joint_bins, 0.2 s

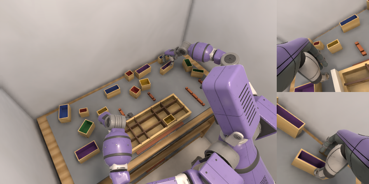R joints 129 42 -119 55 98 -41 18, 709 -351 106, -1 0 -100, 100 -5 -1, 47, tips 15 16 124, 24 78 125, 6 78 125, -10 40 66. L joints 128 66 -91 104 72 -67 41, 572 298 185, -1 0 -100, -100 0 1, 14, tips 14 -28 124, 21 -56 125, 4 -57 126, -10 -40 66. Torso joints 389. Base. Camera 147 492 1104, 42 -40 -81, -69 -72 0

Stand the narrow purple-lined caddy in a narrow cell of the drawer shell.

123 127 129 126 127 132 128 125 128 128 128 128 128 128 128 128 128 128 128 128 128 128 128 128 128 128 128 38 128 128 128 128 128 128 128 128 128 128 128 128 128 128 128 128
